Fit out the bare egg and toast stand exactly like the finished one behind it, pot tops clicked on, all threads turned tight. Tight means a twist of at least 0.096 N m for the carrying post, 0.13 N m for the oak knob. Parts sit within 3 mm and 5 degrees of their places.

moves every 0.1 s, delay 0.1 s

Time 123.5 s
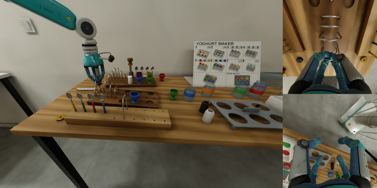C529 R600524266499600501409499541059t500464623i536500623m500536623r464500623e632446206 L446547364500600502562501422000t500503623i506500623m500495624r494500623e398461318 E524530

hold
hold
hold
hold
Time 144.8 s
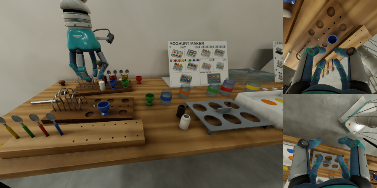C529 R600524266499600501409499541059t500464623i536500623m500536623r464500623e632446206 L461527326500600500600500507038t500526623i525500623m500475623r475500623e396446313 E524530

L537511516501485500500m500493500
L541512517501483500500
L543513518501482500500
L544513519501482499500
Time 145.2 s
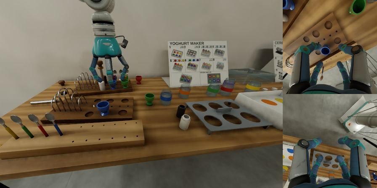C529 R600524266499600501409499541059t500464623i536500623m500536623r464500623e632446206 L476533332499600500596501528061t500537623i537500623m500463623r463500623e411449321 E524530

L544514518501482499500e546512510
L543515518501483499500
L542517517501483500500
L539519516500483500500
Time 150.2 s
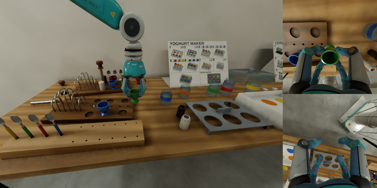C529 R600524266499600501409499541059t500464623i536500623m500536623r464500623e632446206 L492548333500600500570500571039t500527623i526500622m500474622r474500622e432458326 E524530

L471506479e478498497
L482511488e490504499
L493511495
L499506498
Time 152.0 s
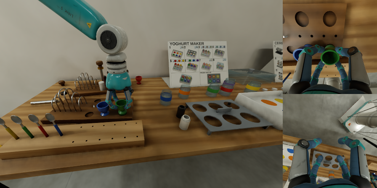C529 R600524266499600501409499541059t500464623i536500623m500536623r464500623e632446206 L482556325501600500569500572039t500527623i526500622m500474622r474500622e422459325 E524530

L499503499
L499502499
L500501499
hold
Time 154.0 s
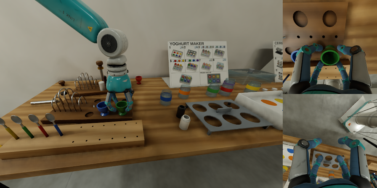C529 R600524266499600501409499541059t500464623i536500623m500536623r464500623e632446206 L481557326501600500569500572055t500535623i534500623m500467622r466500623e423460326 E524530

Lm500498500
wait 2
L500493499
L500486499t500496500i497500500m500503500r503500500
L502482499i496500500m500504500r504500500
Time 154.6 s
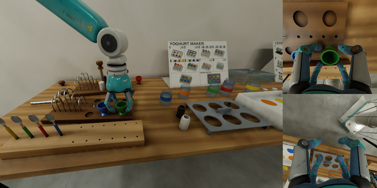C529 R600524266499600501409499541059t500464623i536500623m500536623r464500623e632446206 L482556325501600500569500572059t500536623i536500623m500464622r464500623e423459326 E524530

L506482499t500496500
L519485499t500496501i496500501m500504501r504500501
L532489499t500499500i499500500m500500501r501500500
L544492499501501500500t500495499i493500499m500507499r507500499
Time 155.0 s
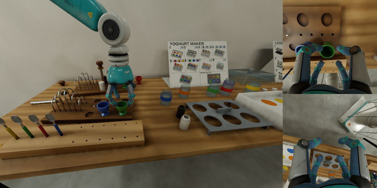C529 R600524266499600501409499541059t500464623i536500623m500536623r464500623e632446206 L485550325501600500569500572051t500532623i532500623m500468623r468500623e424456325 E524530

L550495499t500499500i498500500m500502500r502500500
L553497498t500495499i493500498m500507498r507500498
L553498498t500501501i501500501m500499501r499500501e550508495
L553498499
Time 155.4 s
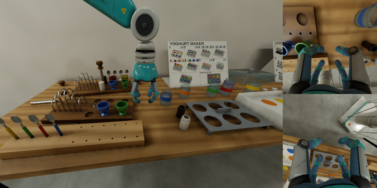C529 R600524266499600501409499541059t500464623i536500623m500536623r464500623e632446206 L506548325501600500570499571044t500528623i528500623m500471623r472500623e442459326 E524530

L553499499r497500501
L551501498500500500500t500501500i502500500m500499500
L547503498
L536505499501500500500
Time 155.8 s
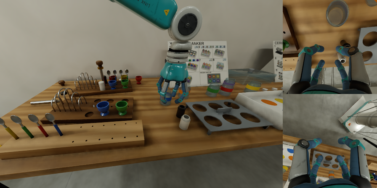C529 R600524266499600501409499541059t500464623i536500623m500536623r464500623e632446206 L529548324500600500570500572045t500529623i529500623m500470623r471500623e463464321 E524530

L524507499
L512508499
L504508500
L500505500
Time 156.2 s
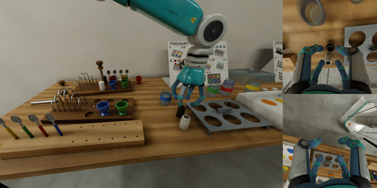C529 R600524266499600501409499541059t500464623i536500623m500536623r464500623e632446206 L541552324500600500570500572046t500530623i530500623m500471623r471500623e474470315 E524530

hold
hold
hold
hold
L499503501
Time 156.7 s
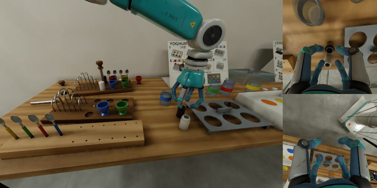C529 R600524266499600501409499541059t500464623i536500623m500536623r464500623e632446206 L541553324500600501570500572046t500530623i530500623m500470623r471500623e474471315 E524530

L499508503
L499514502
L499517501t500496500i496500500m500504500r504500500
L500517499t500496499i495500499m500506499r506500499
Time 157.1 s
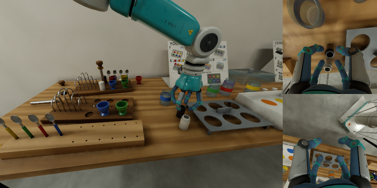C529 R600524266499600501409499541059t500464623i536500623m500536623r464500623e632446206 L541558325500600501570500572045t500530623i530500623m500471623r471500623e475474315 E524530

L500512499t500497500i497500500m500503500r503500500
Lt500495498i494500498m500506498r507500498
L500500500500500500500t500490497i487500495m500513495r513500495
Lt500499500i498500500m500502500r502500500
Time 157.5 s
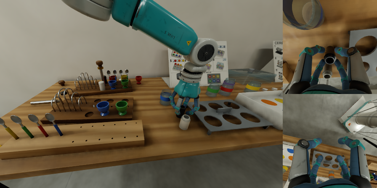C529 R600524266499600501409499541059t500464623i536500623m500536623r464500623e632446206 L541563325500600501570500572034t500524622i524500622m500476622r477500622e476478314 E524530

Lt500496499i493500498m500507498r507500498
Lt500492497i487500495m500513495r513500495
L499499499t500488494i482500491m500518491r518500491
Lm500516492
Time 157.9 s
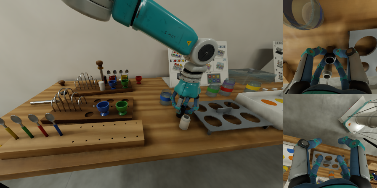C529 R600524266499600501409499541059t500464623i536500623m500536623r464500623e632446206 L541563325500600500570500572025t500520621i520500621m500482621r482500621e476478314 E524530

Lt500490495
Li484500492
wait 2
L500492499
L498485500
L491476501500498500500
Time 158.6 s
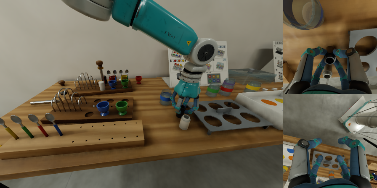C529 R600524266499600501409499541059t500464623i536500623m500536623r464500623e632446206 L541561325500600500570500571024t500519621i519500621m500482621r482500621e475476314 E524530

L481471503500495500500
L467473507500493500500
L455481510500492500500
L449488511500492500500
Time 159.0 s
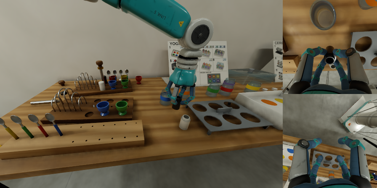C529 R600524266499600501409499541059t500464623i536500623m500536623r464500623e632446206 L533552327500600501565500576024t500519621i519500621m500482621r482500621e467468319 E524530

L447492511500492500500
L447495511500492500500
L447497511500492500500e455486505
L447498511499492500500
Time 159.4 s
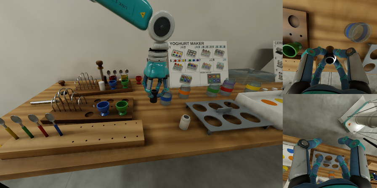C529 R600524266499600501409499541059t500464623i536500623m500536623r464500623e632446206 L510548332500600501556499583024t500519621i519500621m500482621r482500621e446461325 E524530

L447498511499492501500
L446499511500492501500
L447499511500492500500
L447499511500492500500
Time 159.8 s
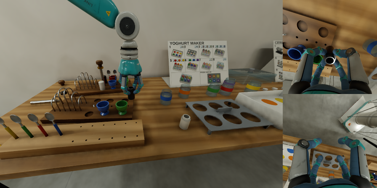C529 R600523266499600501409499541059t500464623i536500623m500536623r464500623e632446206 L487548338500600501545499589024t500519621i519500621m500482621r482500621e426456325 E524530

L448500511500492500500
L448502511500492500500e462496488
L449504511500492500500
L455509510500493500500
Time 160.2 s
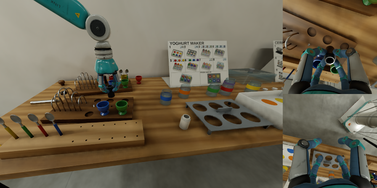C529 R600524266499600501409499541059t500464623i536500623m500536623r464500623e632446206 L464549343500600501534499594024t500519621i519500621m500482621r482500621e407455321 E524530

L462513508499494501500
L478513505500496501500
L491511502
L498507500
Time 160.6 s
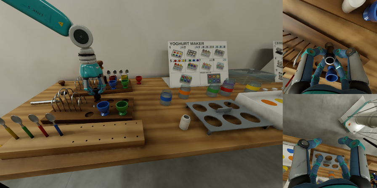C529 R600524266499600501409499541059t500464623i536500623m500536623r464500623e632446206 L449554347500600500525500597024t500519621i519500621m500482621r482500621e398457318 E524530

hold
hold
L500498499
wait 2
L500498499500499499500
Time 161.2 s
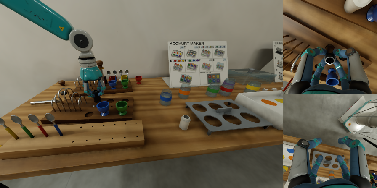C529 R600524266499600501409499541059t500464623i536500623m500536623r464500623e632446206 L448556347499600501525500597024t500519621i519500621m500482621r482500621e398458318 E524530

L499499500
L499500500500500499500
L499501500
L499501499
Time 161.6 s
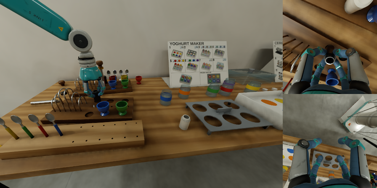C529 R600524266499600501409499541059t500464623i536500623m500536623r464500623e632446206 L448557348501600500525499597024t500519621i519500621m500482621r482500621e398458318 E524530

L500502499
L500502499
L500503499
L500503499
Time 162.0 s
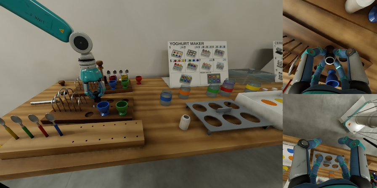C529 R600524266499600501409499541059t500464623i536500623m500536623r464500623e632446206 L448558348500600500525499597024t500519621i519500621m500482621r482500621e398459318 E524530

L500502500
L500502500
L500498499
L500498499
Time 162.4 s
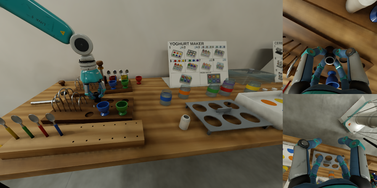C529 R600524266499600501409499541059t500464623i536500623m500536623r464500623e632446206 L448559348500600501525499597024t500519621i519500621m500482620r482500620e399460319 E524530

hold
hold
hold
hold
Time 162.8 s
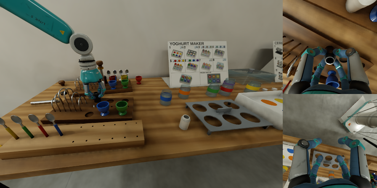C529 R600524266499600501409499541059t500464623i536500623m500536623r464500623e632446206 L448559347500600500525499597024t500519621i519500621m500482620r482500621e398460318 E524530

L500493499
L499489499
L499491500
hold
L500498500
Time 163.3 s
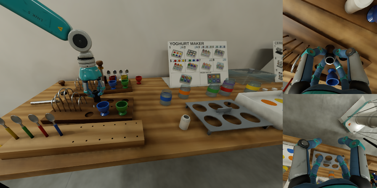C529 R600524266499600501409499541059t500464623i536500623m500536623r464500623e632446206 L448556347501600501525499597024t500519621i519500621m500482620r482500621e397459318 E524530

hold
hold
L500499499
L500500499
L500501500
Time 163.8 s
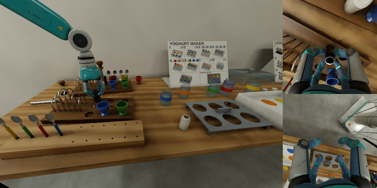C529 R600524266499600501409499541059t500464623i536500623m500536623r464500623e632446206 L448556348501600500525499597024t500519621i519500621m500482620r482500621e398458318 E524530

L500502500
L500502499
L499502499
L499502499
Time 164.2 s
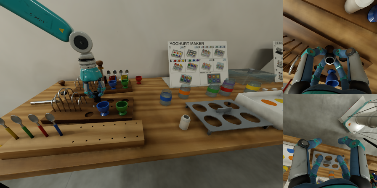C529 R600524266499600501409499541059t500464623i536500623m500536623r464500623e632446206 L448558348500600500525499597024t500519621i519500621m500482620r482500621e398459318 E524530

L500503499
L500503500
L500502500
L500498499
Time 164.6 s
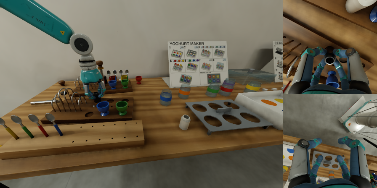C529 R600524266499600501409499541059t500464623i536500623m500536623r464500623e632446206 L448559348500600501525499597024t500519621i519500621m500482620r482500620e398460318 E524530

hold
hold
hold
hold
hold
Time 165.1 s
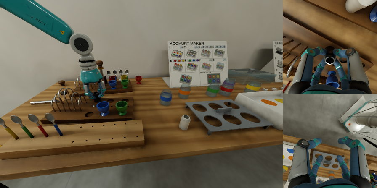C529 R600524266499600501409499541059t500464623i536500623m500536623r464500623e632446206 L448559348500600500525499597024t500519621i519500621m500482620r482500621e398460318 E524530

L500493500
L500488499
L500490499
hold
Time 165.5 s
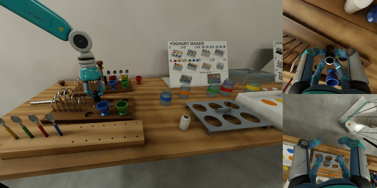C529 R600524266499600501409499541059t500464623i536500623m500536623r464500623e632446206 L448556347501600501525499597024t500519621i519500621m500482620r482500621e398459318 E524530

hold
hold
hold
L499499499500500501500
L499500499501500501500
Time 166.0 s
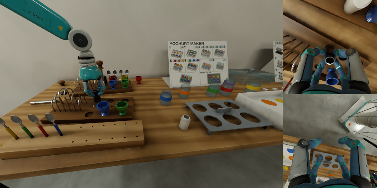C529 R600524266499600501409499541059t500464623i536500623m500536623r464500623e632446206 L448556348501600500525499597024t500519621i519500621m500482620r482500621e397459318 E524530

L499501500501500501500
L499502500
L499502500500500501500
L500502499
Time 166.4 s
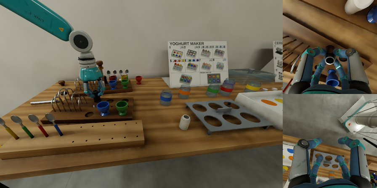C529 R600524266499600501409499541059t500464623i536500623m500536623r464500623e632446206 L448557348499600501525499597024t500519621i519500621m500482620r482500621e398459318 E524530

L500502499
L500502499
L500503500
L500503500
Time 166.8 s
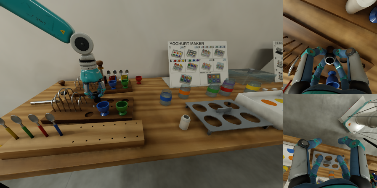C529 R600524266499600501409499541059t500464623i536500623m500536623r464500623e632446206 L448559348498600501525499597024t500519621i519500621m500482620r482500621e399460319 E524530

L500502499
hold
L500498499
hold
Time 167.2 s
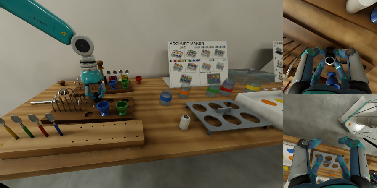C529 R600524266499600501409499541059t500464623i536500623m500536623r464500623e632446206 L448560348498600501525499597024t500519621i519500621m500482620r482500621e399461319 E524530

hold
hold
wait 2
L499499499t500494498i490500495m500509496r510500496
Lt500499499i498500499m500502499r502500499
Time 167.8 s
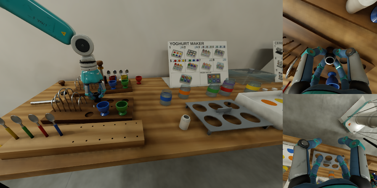C529 R600524266499600501409499541059t500464623i536500623m500536623r464500623e632446206 L448560348498600501525499597024t500519621i519500621m500482620r482500621e399460319 E524530

Lt500501500i501500500m500499500r499500500
Lt500502500i502500500m500498500r498500500
Lt500503500i503500500m500497500r497500500
Lt500504500i504500500m500496500r496500500
Lt500503500i503500500
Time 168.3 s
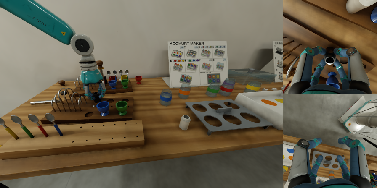C529 R600524266499600501409499541059t500464623i536500623m500536623r464500623e632446206 L448560348498600501525499597031t500523621i523500621m500479621r479500621e399460319 E524530

Lt500503501i504500501m500495501r495500501
Lt500504502i504500502m500495502r495500502
Li504500502m500495502r495500502
Lt500503501i503500501m500496501r496500501
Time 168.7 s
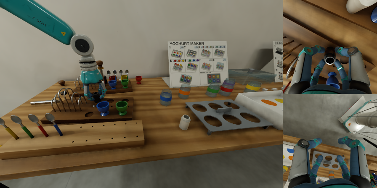C529 R600524266499600501409499541059t500464623i536500623m500536623r464500623e632446206 L448560348498600501525499597039t500527623i526500622m500474622r474500622e399460319 E524530

Lt500502500
Li502500500
Lt500501500
hold
L500497500
L500491500
L500485499
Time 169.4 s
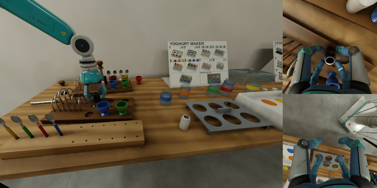C529 R600524266499600501409499541059t500464623i536500623m500536623r464500623e632446206 L448559348498600501525499597045t500529623i530500623m500471623r471500623e399460319 E524530

L500478499
L503476498500501500500
L511481494500502500500
L522486490500504500500
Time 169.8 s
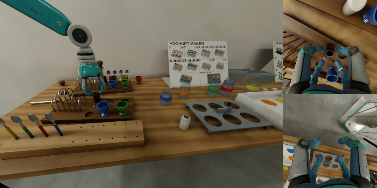C529 R600524266499600501409499541059t500464623i536500623m500536623r464500623e632446206 L448552348499600501525499597045t500529623i530500623m500471623r471500623e397457317 E524530

L535490486500506500500
L544493482500507500500
L547495481500508500500e534498513
L548496481500508500500e537498512
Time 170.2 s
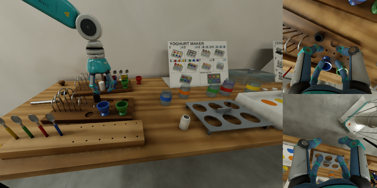C529 R600524266499600501409499541059t500464623i536500623m500536623r464500623e632446206 L462547342499600501533499594045t500529623i530500623m500471623r471500623e404455320 E524530

L548498481500508500500e540501511
L548499480500508500500
L548499480500508499500
L548499480499507499500
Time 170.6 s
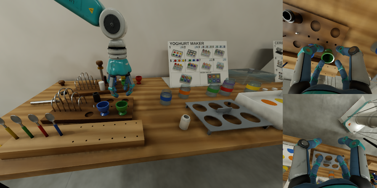C529 R600524266499600501409499541059t500464623i536500623m500536623r464500623e632446206 L483547333499600501544500590045t500529623i530500623m500471623r471500623e422455325 E524530

L548498481499507500500
L548498481500508500500
L548498480501508499500e545504496
L548499480500508499500e546504493
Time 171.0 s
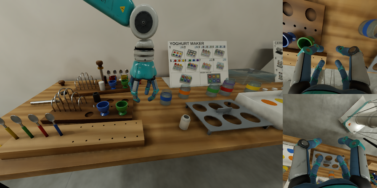C529 R600524266499600501409499541059t500464623i536500623m500536623r464500623e632446206 L504547324499600500554500584045t500529623i530500623m500471623r471500623e441459326 E524530

L548500481500508500500e543508491
L547500481500508500500e544510488
L544502481500507499500
L539503484500506499500
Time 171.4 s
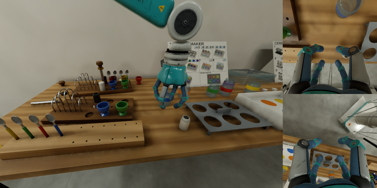C529 R600524266499600501409499541059t500464623i536500623m500536623r464500623e632447206 L525548316499600500564500577045t500529623i530500623m500471623r471500623e460462322 E524530

L528505488500505499500
L517507492500504499500
L507509496
L502508499
